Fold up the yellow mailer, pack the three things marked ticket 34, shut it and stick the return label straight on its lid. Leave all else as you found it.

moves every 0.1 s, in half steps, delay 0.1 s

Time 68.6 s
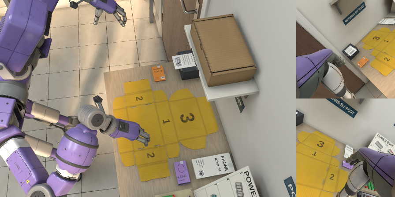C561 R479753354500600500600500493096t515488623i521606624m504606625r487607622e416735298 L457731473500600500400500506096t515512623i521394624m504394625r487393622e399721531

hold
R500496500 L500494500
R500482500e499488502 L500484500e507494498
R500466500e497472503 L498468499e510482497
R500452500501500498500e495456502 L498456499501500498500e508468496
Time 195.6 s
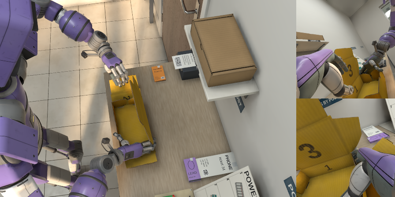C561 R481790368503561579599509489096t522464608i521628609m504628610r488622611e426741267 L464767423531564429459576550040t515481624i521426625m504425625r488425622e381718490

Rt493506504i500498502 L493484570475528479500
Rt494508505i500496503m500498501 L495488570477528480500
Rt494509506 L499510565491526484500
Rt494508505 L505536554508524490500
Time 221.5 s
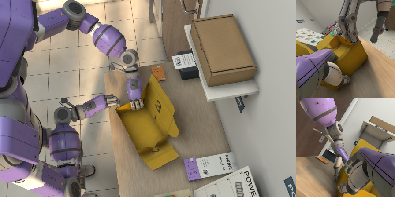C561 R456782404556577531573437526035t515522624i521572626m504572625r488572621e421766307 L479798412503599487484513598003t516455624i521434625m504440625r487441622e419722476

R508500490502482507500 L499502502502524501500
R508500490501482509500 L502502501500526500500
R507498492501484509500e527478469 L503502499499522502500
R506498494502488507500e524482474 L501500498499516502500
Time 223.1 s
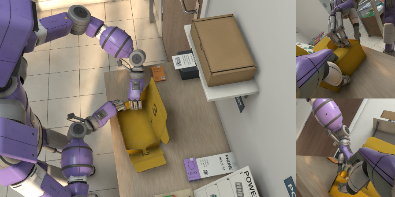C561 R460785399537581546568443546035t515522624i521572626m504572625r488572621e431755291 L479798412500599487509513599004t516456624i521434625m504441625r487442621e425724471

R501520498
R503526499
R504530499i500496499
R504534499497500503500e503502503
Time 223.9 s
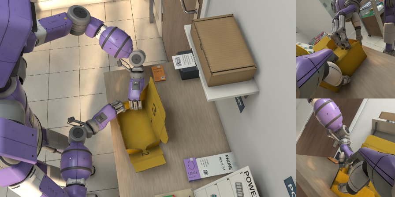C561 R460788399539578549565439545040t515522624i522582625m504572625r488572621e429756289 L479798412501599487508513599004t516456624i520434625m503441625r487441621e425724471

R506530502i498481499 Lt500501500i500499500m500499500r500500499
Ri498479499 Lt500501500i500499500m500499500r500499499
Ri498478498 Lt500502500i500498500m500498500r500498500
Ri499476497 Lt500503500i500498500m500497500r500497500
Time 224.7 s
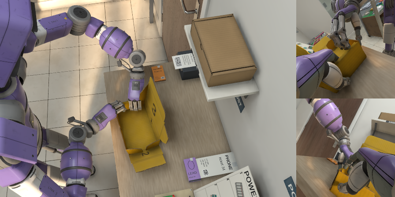C561 R460787399539577550565438544038t515522624i521579626m504572625r488572621e429756289 L479798412500599487509513599011t516459623i520429625m503436624r487437621e425724471

Ri498472494 Li500503500
Ri498471493 Lt501505501i500504500m500501500
Ri498470493 Li500504500
Ri499469492 Lt501505502i500504500m500503500r500501500
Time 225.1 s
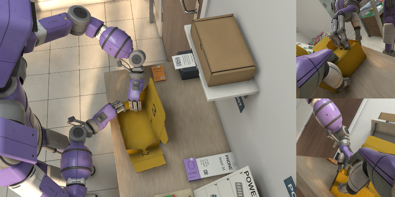C561 R460787399540577550565438544038t515522624i521577626m504572625r488572621e429756290 L479798412500599487509513599011t516460623i520432625m503436624r487436621e425724471

Li500504499
Ri500468491 Lt501504502i500505499
R501538498
R499540497
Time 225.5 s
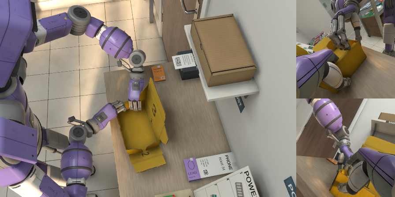C561 R461787399540577550565438544037t515522624i521576626m504572625r488572621e430756290 L479798411500599487509513599009t516460624i520434625m503438624r487437621e425724471

R494542498i498468490 Li500504499
R494542500
R494542500 Lt501505501
Ri499466489
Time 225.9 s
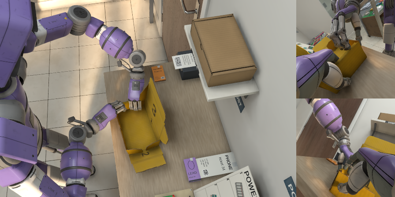C561 R460787399540577550565438544038t515522624i521577626m504572625r488572621e429756290 L479798411500599487509513599008t516460624i520435625m503438624r487437621e425724471

Li500504499
hold
Li500504499
Ri499465488
Lt500507501i500502499m500498500r500498501
L499504504500496500500t499515502i500501500m500497501r500497501
L497502501500492500500t499517502i501500500r500496501
L497502501501488503500t499521502i501496500m501496501r500494501
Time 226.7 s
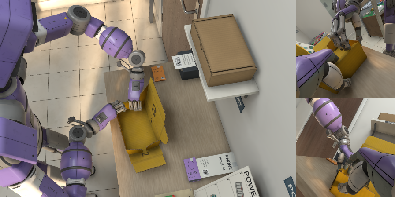C561 R461787399540577550565438544038t515522624i521578625m504572625r488572621e429757290 L479798411500599487507513599014t516464624i521435625m503436625r487435621e425724471

L497502501501486503500t499518501m501498500
L496502501499486502500t499518501i500494500m500496500r500493500
L497504501500488500500i500497501
L499504502t501510500i500500501m500498500r500496499
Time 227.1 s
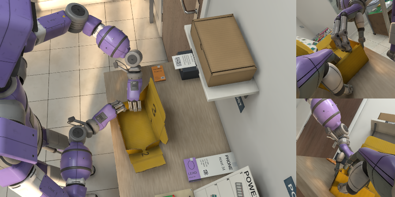C561 R460787399540577550565438544038t515522624i521577625m504572625r488572621e429757290 L478797411501599488498513599034t514480625i521429625m504432625r487428622e423723474

Lt501507500i500502500
Lt502504501
Lt502501501r500501500
Ri498466489 Lt502500501r500502500
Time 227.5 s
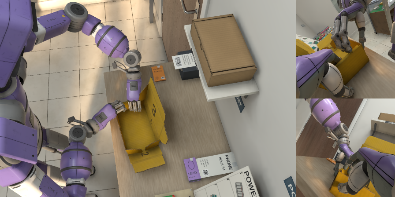C561 R460787399540577550565438544038t515522624i522577625m504572625r488572621e429757290 L478797411501599488496512599037t514483625i521431625m504431625r487425621e422723474

Lt502499500
Lt502498500r500502500
Ri501466490 Lt502497500r500502500
Lt502496500
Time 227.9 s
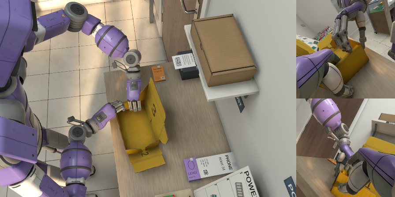C561 R460787400540577550564438544038t515522624i518577625m504572625r488572621e429757290 L478797411502599488496512599035t514481625i521431625m504431625r488428621e422723474

R500542494 Lt503495500
R498546495 Lt502494500r500501501
R497550497 Lt502494500
R497554497 Lt501495499
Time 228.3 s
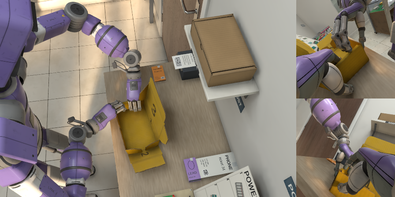C561 R460788399540577550565437544038t515522624i521577625m504572625r488572621e429757290 L477797411502599488496512599031t516478625i521431625m504431625r488429622e422723474

R499554497 Lt501496499
hold
Lr500500499
R500552500
Lt499500500
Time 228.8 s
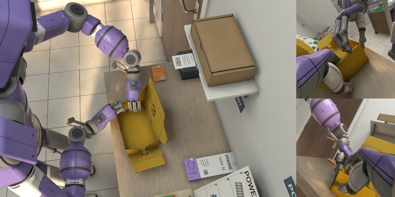C561 R460788399541576551564436543039t515522624i521579625m504572625r488572621e428757289 L477798411501599488496512599027t516473624i521431625m504431625r488430621e422723474

hold
Lt499501501r500499500
R501548498487500513500 Lt499502501
R501536498490500509500
R501520498494500506500
R501494498 Lt498503500
R499476496490500509500e522484497
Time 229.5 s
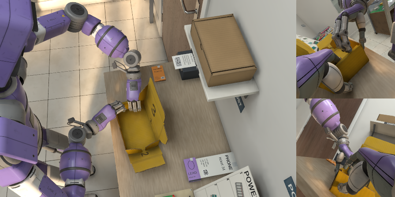C561 R460788399542575551564436543037t515522624i521576626m504572625r488572621e428757289 L477797411501599488496512599027t516473624i521431625m504431625r488429621e422723474

R498470495488500511500e528480499 Lt497504500
R499470497491500508500i501503501e525484502 Lt498504500
R496484499i501512505e513492500
R498496499i501520507e504498499 Lt501500500
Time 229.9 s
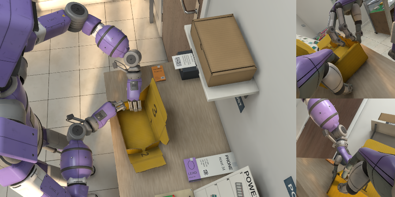C561 R460782398538580547567441546023t515522624i520547617m504572625r488572621e432754289 L478797411502599488496512599030t514476624i521431625m504431625r488429621e422723474

R500500500499500502500i500518505e500498500 L498504499499500502500t501500500r500501500
Ri500513503 Lr500502500
Lt501499500
hold
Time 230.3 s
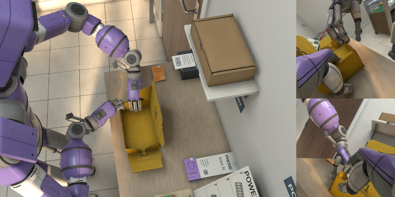C561 R460781398537580546567442546034t516522624i521569625m504572625r488572621e432754289 L478797411501599488496512599030t514476624i521431625m504431625r488429621e422723474

hold
R500504500
hold
R498504499 Lt501499500
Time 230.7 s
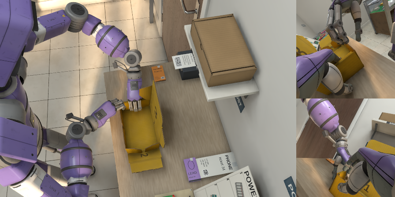C561 R460781398537581546567442546035t516522624i521571625m504572625r488572621e432754289 L478797411501599488496512599030t515476624i521431625m504431625r488431621e422723474

hold
Lt501498501
hold
hold
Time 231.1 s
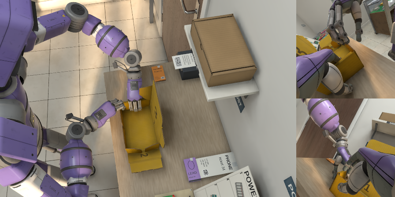C561 R460782398537581546567442546035t516522624i521571625m504572625r488572621e432754289 L478797411501599488496512599030t515476624i521431625m504431625r488431621e422723474

R505504504500504500500
R509508510500508500500
R514514515500514500500 Lt501499499
R517518518499518502500
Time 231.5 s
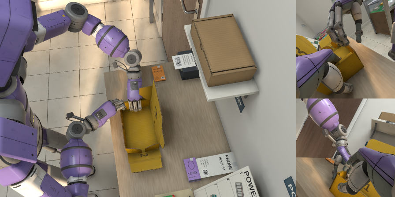C561 R461782399538580545568442545035t516522624i521571625m504572625r488572621e432755290 L478797411501599488496512599029t515475625i521431625m504431625r488431621e422723474

R514524513499516502500
R508526507500510500500
R504530501
R500532500
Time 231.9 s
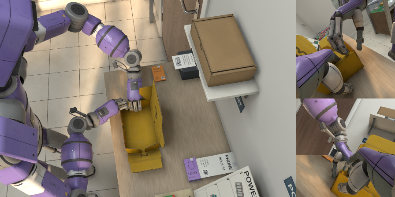C561 R464786402542581541573443537035t516522624i521572625m504572625r488572621e429759297 L478797411501599488496512599029t515475624i521431625m504431625r488431621e422723474

R501538498e497504501 Lt501499500
R503544499i499493500e499502502
R507546498i499489500
R505548498i498483499
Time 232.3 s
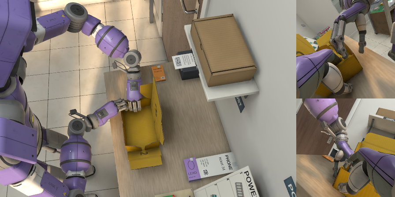C561 R463789402544578543571440536041t515522624i523584626m504572625r488572621e428760297 L477797411501599488496512599028t515475624i521431625m504431625r488431621e422723474

R508552494i497478498 Lt501500500
R508550494i496471498
Ri495464497 Lt500501500
Ri495460495 Lt499501500
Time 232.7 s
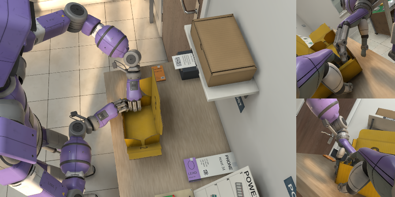C561 R463792402545577545570438535046t515522624i525593626m504572625r488572621e426760297 L477797411501599487496513599027t516474624i521432625m504432625r488431621e422723474

Ri494456493 Li499499501m500498501
Ri495452491
R509538492i495451490
Ri497451489
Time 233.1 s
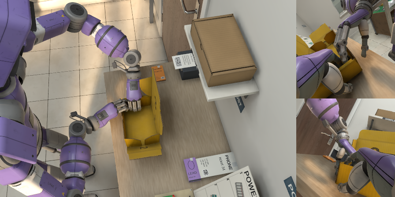C561 R463791403546576546569437535045t515522624i523592625m504572625r488572621e426760297 L477797411501599487496513599028t515475624i521432625m504432625r488431621e422723474

Ri497451489
Lm500498500
hold
Li501498500
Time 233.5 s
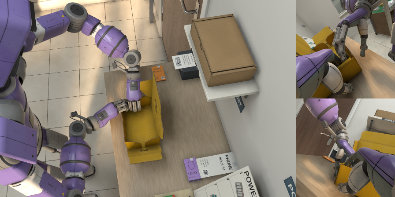C561 R463791402546575546569436534044t515522624i520589625m504572625r488572621e426760297 L477797411501599487496513599028t515475624i520432625m504431625r488431621e422723474

Lm500501500
hold
hold
Li500500501
Lt500501501
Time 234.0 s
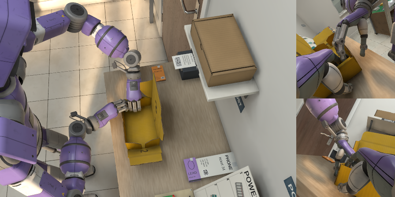C561 R463791402547575546569436534044t515522624i520589625m504572625r488572621e426760297 L477797411501599488496512599029t515475624i521430625m504431625r488431621e422723474

hold
hold
Lt500501500
Li500500499
Lt500502500
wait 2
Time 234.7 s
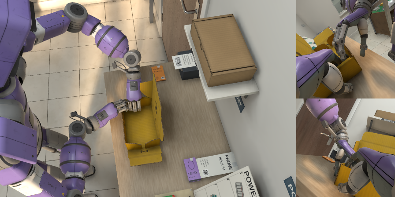C561 R463791402547575546569436534044t515522624i519589625m504572625r488572621e426760297 L477797411501599488496512599029t515475624i521431625m504431625r488431621e422723474

hold
hold
hold
Lt500502500
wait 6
Ri501454489
hold
Lt500503501
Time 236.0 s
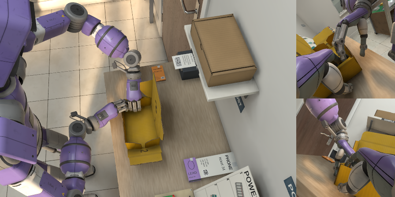C561 R463791402547576546569436534044t515522624i522589625m504572625r488572621e426760297 L477797411501599488496512599029t515475624i521431625m504431625r488431621e422723474

L504504501t500500501
Lt500499500i499500500
Ri495453489
Lt500498499
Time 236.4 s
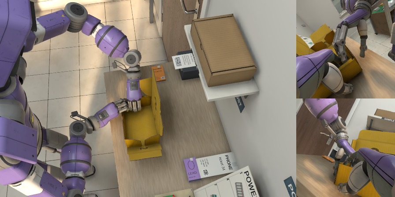C561 R464791402546576546570437534044t515522624i525589625m504572625r488572621e426760297 L477797411501599487496513599030t515476625i521431625m504431625r488431621e422723474

hold
Li500500501
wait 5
Li500499500
hold
hold
Li500499500
hold
hold
hold
Li500499500
hold
hold
hold
Ri495453489
hold
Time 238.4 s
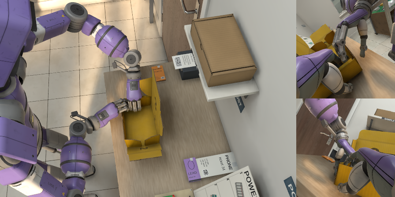C561 R464791402546576546570437534044t515522624i525589625m504572625r488572621e426760297 L477797411501599487496513599028t515475624i521431625m504431625r488431621e422723474

hold
Li500499501
hold
hold
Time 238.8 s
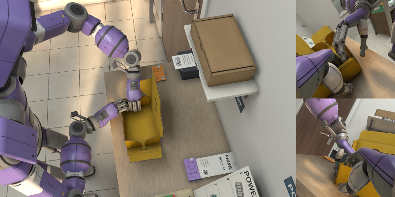C561 R463791402546576546569437534044t515522624i523589625m504572625r488572621e426760297 L477797411501599487496513599028t515475624i521431625m504431625r488431621e422723474

hold
hold
Ri497453489 Li501498500
hold
hold
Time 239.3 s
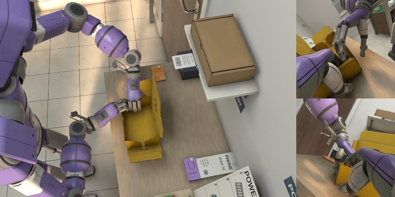C561 R463791402546576546569437534044t515522624i522589625m504572625r488572621e426760297 L477797411501599487496513599029t515475624i521431626m504431625r488431621e422723474

Li500499500
hold
hold
Lt500501500
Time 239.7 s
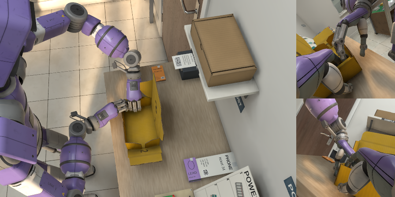C561 R463791402547576546569436534044t515522624i520589625m504572625r488572621e426760297 L477797411501599488496512599029t515475624i521430625m504431625r488431621e422723474

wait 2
Lt500501501i499500500
hold
Li500501500
R504542493
R505536491
R505530491
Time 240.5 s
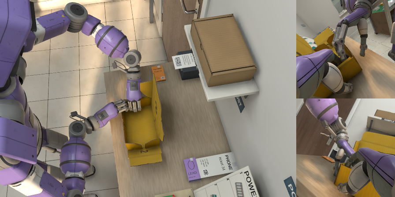C561 R463791402547576546569437534043t515522624i519588625m504572625r488572621e426760297 L477797411501599488496512599029t515475625i521431625m504431625r488431621e422723474

R504524493
R502522494i502458490 Lt499501500
R500516494i502468492
R501486498i500499500
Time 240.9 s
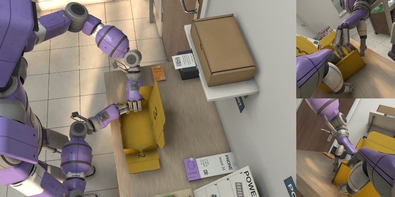C561 R464792401544579542572441536023t515522624i519548617m504572625r488572621e427760296 L478797411501599488496512599028t516474625i521431626m504431625r488431621e422723474

R498484495i500507503 Lt498502500
R499486496i500511505
R501486496i501515505e510494495
R501484498i501516504e511494498
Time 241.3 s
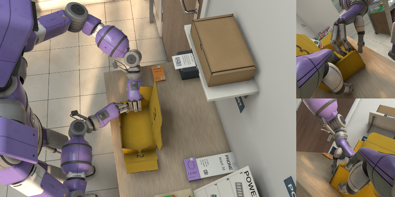C561 R464789400543581541573442537027t516522624i519557622m504572625r488572621e428759295 L478797411501599488496512599029t515475625i521431626m504431625r488431621e422723474

R498482499i501512503
R494476498
R489470496i501503501
R485470495
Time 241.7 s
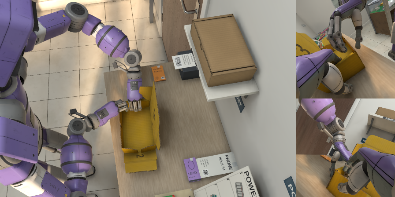C561 R463784399543581541573442537034t516522624i521571625m504572625r488572621e429758295 L478797411501599488496512599029t515476625i521431626m504431625r488431621e422723474

R483476494 Lt499501499
R487484495
hold
hold
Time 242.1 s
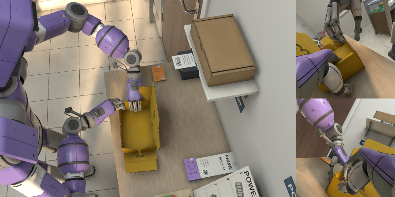C561 R461779398542581541573443537035t516522624i521572626m504572625r488572621e429758294 L478798411501599488496512599030t514476624i521431626m504431625r488431621e422723474

Lt500500501
R501502498t499502500i500498500m500499500r500499500
R506500494499502497500t500505499i500497499r500498500
R513496486500506494500t500501500i500498500r500500501 Lt501499500
R528490474500512487500t500504500i500497500m500499500r500499500e502494488 L496502499501498498500
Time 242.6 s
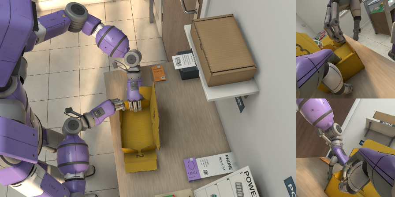C561 R461779398544580540572442537031t515525624i521569625m504571625r488571621e429758293 L478797411501599488496512599030t514476624i521431626m504431625r488431621e422723474

R543484460500518481500t501512498i499493499m500497499r500499500 L492500497504496493500
R558478448500522475500t499500500i500499500m500500501 L486494493509492486500
R562476441501524473500t500496500i500502500m500499500 L478484490511488480500
R565474440501526471500t499493501e501488479 L475458487503484484500
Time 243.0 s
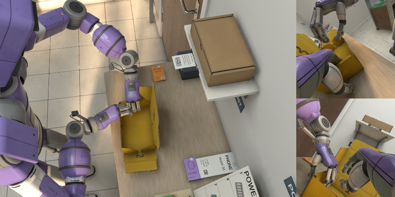C561 R472775389560573534568431527023t515530623i521566625m504570625r488570621e429757290 L476797410508599492493508599029t515475624i521431626m504431625r488431621e420721476

R564474442499526472500e505488485 L476432490494480494500t500499500i500502500m500502500r500501500
R562478449501522471500i500501500e505492491 L481420494485478501500t500497500m500501500r500502500
R555486462503518472500e504496495 L486426493477478505500t500499500i500501500m500501500r500501500
R539494479503510478500 L491452490472478503500
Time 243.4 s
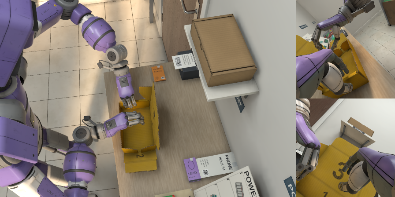C561 R485769377578558524556419516030t515525624i521569625m504569625r488570621e429754286 L472783408513598489479514597026t515473624i521433626m504432625r488432621e413714483

R523498495503504486500 L498478489469478498500
R511502499501500492500 L499496489469478498500
L500498487468476495500
R500502500500500500500 L501498485468476495500
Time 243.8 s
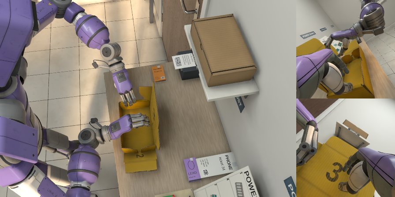C561 R490768376584550523548413513030t515524624i521569625m504569625r488570621e430754287 L471778405517594471465534587026t515474624i521433626m504432625r488432621e405715486

L498498487468476495500
L498498487470476496500
L498498487470476496500
L501500484473476499500
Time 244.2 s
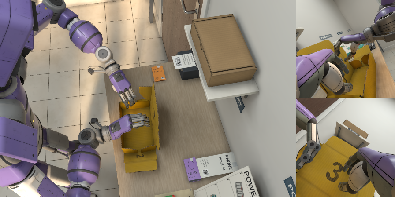C561 R490769376584550522548413513030t515524624i521569625m504569625r488570621e430754287 L472777402527585455452553570026t515474624i521433626m504432625r488432621e397722486

L502500482478478501500
L503500480492486504500
L503502484506496508500
R500500500 L505502487514502509500
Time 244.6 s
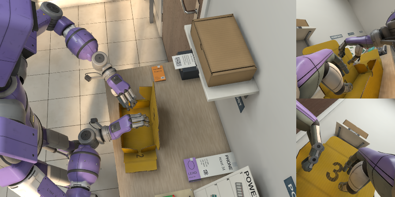C561 R490769376584550522548413513030t515524624i521569625m504569625r488570621e430754287 L472777398532580449443559558026t515474624i521433626m504432625r488432621e392730484

L503502491518504510500
L503502492520506511500
L504502495521506512500
L504506495523506514500
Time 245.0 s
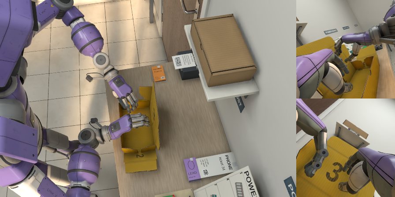C561 R490769376584550522548413513030t515524624i521569625m504569625r488570621e430754287 L473777396524588459442547566026t515474624i521433626m504432625r488432621e406715486

L504506493526508515500
L505508491532508517500
L506508489534508518500
L508508490536508519500
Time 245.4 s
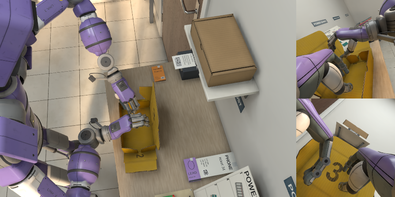C561 R490769376584550522548413513030t515524624i521569625m504569625r488570621e430754287 L473779395513596475441528576026t515474624i521433626m504432625r488432621e425696479

L507508492533508515500e570416414
L506506494529506514500e546448433
L504506493525506513500e533468448
L503506492523506514500e531474447
